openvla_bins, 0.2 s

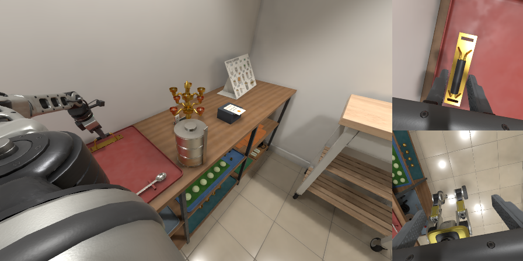R 348 27 61, 0 79 62, 71 43 -56, 110. L -464 16 697, 5 61 79, 71 53 -46, 32. Base. Head 45 38. Camera 1312, 0 -79 -62

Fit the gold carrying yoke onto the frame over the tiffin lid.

128 128 128 128 128 128 255 128 137 135 128 128 128 75 128 128 128 128 128
